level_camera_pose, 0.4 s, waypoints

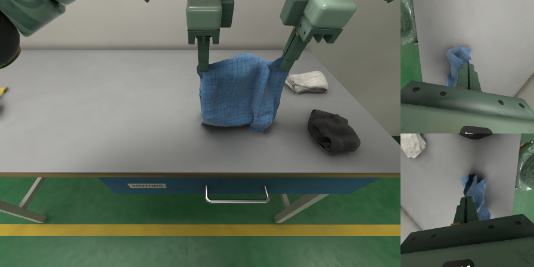R 177 166 329, -3 99 15, -1 15 -99, 3. L 7 168 329, 1 99 15, 1 -15 99, 2. Base. Head 0 50. Camera 484, 0 77 64, 100 0 0
R544542332497599515499515401003 L502542332501599515501485599002 B500500500 E500500

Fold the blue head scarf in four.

R545548326497599515499515401000 L501549326500599516501484599000
